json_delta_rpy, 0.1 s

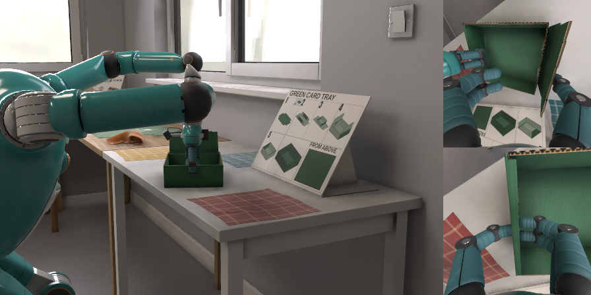R 514 -23 37, -1 -1 -100, 31 95 -2, 4, tips 0 -12 128, 12 9 129, -12 9 129. L 573 146 136, -11 -34 -94, 31 88 -35, 80, tips 0 67 145, 12 -32 133, -12 -30 131. Base. Camera 65 -1405 365, 36 92 -17, 93 -36 -1

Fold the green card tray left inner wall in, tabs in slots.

{"right": {"grip": 0.00}, "left": {"position": {"x": 0.1, "y": -0.5, "z": -0.1}, "rotation": {"roll": -0.5, "pitch": 0.2, "yaw": 0.0}, "grip": 0.56, "index": {"index_x": 0.0, "index_y": 3.2, "index_z": 0.1}, "middle": {"middle_x": 0.0, "middle_y": 3.1, "middle_z": 0.2}}}
